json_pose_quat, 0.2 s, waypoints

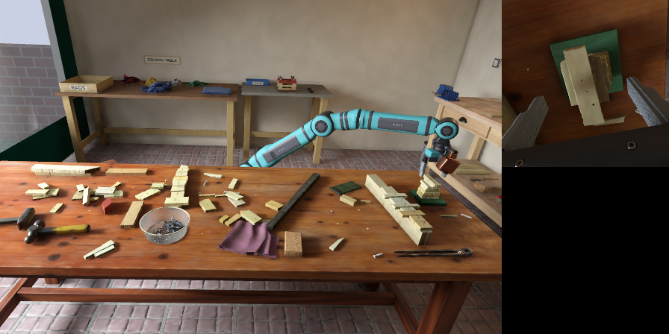R 575 842 904, 0 0 -100, -3 100 0, 96. Base. Camera 1885 -19 1543, -90 1 -44, -1 100 4
{"arm": {"position": [0.575, 0.842, 0.904], "rotation": [0.001, -0.015, 1.000, 0.002], "gripper": 0.096}, "base": [0.000, 0.000, 0.000]}

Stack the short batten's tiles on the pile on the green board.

{"arm": {"position": [0.497, 0.808, 0.963], "rotation": [0.106, -0.016, 0.994, 0.005], "gripper": 0.110}}
